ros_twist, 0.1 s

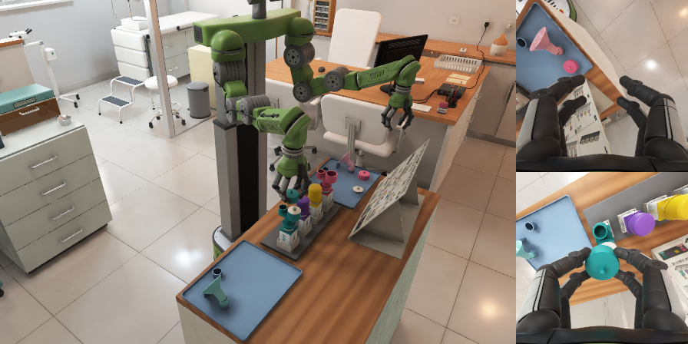R 642 -357 245, 0 0 -100, 10 100 0, 30, tips 19 -22 145, 18 24 146, -18 23 145, -18 -23 145. L 556 337 242, 0 -1 -100, 43 90 0, 49, tips 18 33 146, 18 -32 146, -18 -32 146, -18 32 146. Base. Camera 1322 -1028 952, -66 52 -55, 62 78 -1

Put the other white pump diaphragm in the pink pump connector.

right_twist: {linear: {x: 0.000, y: 0.000, z: 0.000}, angular: {x: 0.00, y: 0.00, z: 0.00}}
right_gripper: {position: 0.015}
right_thumb: {thumb_x: 0.000, thumb_y: 0.000, thumb_z: 0.000}
right_index: {index_x: 0.000, index_y: 0.000, index_z: 0.000}
right_middle: {middle_x: 0.000, middle_y: 0.000, middle_z: 0.000}
right_ring: {ring_x: 0.000, ring_y: 0.000, ring_z: 0.000}
left_twist: {linear: {x: 0.000, y: 0.000, z: 0.000}, angular: {x: 0.00, y: 0.00, z: 0.00}}
left_gripper: {position: 0.049}
left_thumb: {thumb_x: 0.000, thumb_y: 0.000, thumb_z: 0.000}
left_index: {index_x: 0.000, index_y: 0.000, index_z: 0.000}
left_middle: {middle_x: 0.000, middle_y: 0.000, middle_z: 0.000}
left_ring: {ring_x: 0.000, ring_y: 0.000, ring_z: 0.000}
cmd_vel: {linear: {x: 0.081, y: 0.108}, angular: {z: -0.15}}
